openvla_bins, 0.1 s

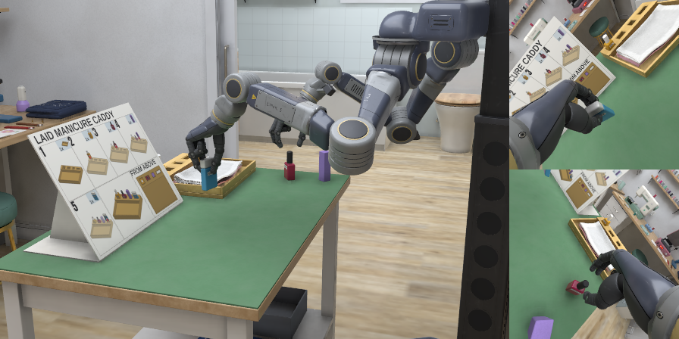R 104 -80 1939, -3 97 26, -98 3 -22, 45, tips 14 17 124, 24 76 125, 6 77 125, -10 40 66, -21 39 60. L -113 -4 1583, 0 96 27, 83 14 -53, 11, tips 15 -33 124, 24 -59 125, 7 -59 125, -10 -43 56, -22 -42 51. Base. Camera 556, -1 -96 -27

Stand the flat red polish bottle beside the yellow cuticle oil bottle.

128 138 131 128 128 128 118 128 128 128 128 128 128 128 128 128 128 128 128 128 128 128 128 128 128 128 128 128 0 128 128 128 128 128 128 128 128 128 128 128 128 128 128 128 128 128 128
